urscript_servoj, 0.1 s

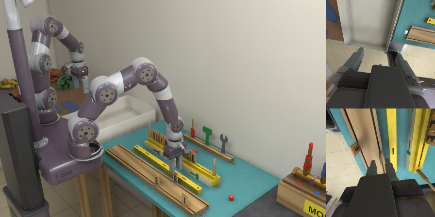R joints 20 35 24 102 0 19 -110, 407 -312 944, 1 0 -100, 100 0 1, 28. L joints 30 5 11 116 0 48 -30, 333 347 1150, 0 0 -100, 0 -100 0, 94. Torso joints 804. Base. Camera -475 -1314 1860, 58 70 -42, 77 -64 -2
servoj([0.3432, 0.6060, 0.4128, 1.7859, 0.0054, 0.3301, -1.9161]) # right
rq_move(180) # right
servoj([0.5290, 0.0845, 0.1948, 2.0228, 0.0023, 0.8405, -0.5309]) # left
rq_move(0) # left
set_torso([0.804])
set_base([0.000, 0.000, 0.0000])

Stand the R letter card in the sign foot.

servoj([0.3436, 0.6164, 0.4157, 1.7795, 0.0050, 0.3235, -1.9160]) # right
set_base([0.000, 0.000, 0.0001])
